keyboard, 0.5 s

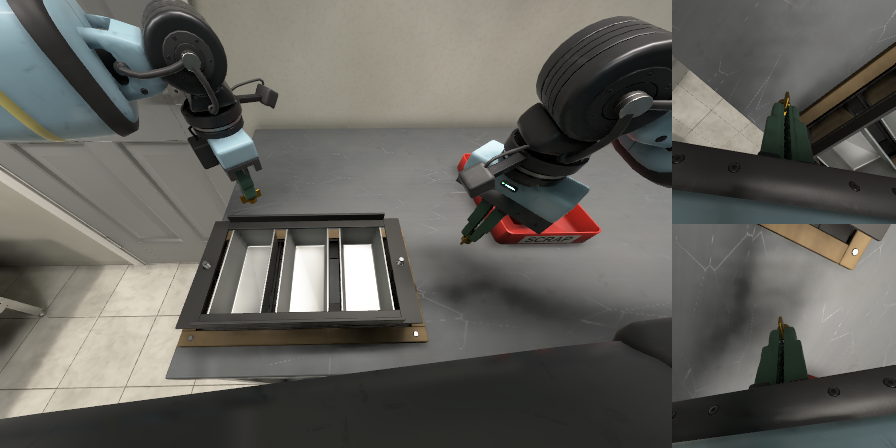R 214 284 200, -1 100 0, -60 0 80, 3. L -158 286 290, 0 100 1, 59 1 -81, 3. Base. Head -6 53. Camera 363, 0 80 60, 100 0 0

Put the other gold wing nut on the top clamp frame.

R> a53 r56 s20 q30 x3 L> a12 r58 s59 e7 x3
